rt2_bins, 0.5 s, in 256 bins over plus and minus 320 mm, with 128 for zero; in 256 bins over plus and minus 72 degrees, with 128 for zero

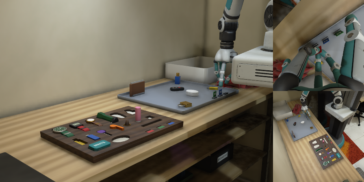R 355 -349 852, 0 0 -100, 99 -16 0, 2, tips 0 -8 147, 100 -33 139, 7 7 148, -6 7 149, -100 -33 139. Base. Camera -108 1140 1179, 52 -82 -24, -85 -53 -1

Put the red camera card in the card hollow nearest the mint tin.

0 131 178 134 128 128 128 255 128 128 128 128 128 128 128 128 128 128 128 128 128 128 128 128 128 128
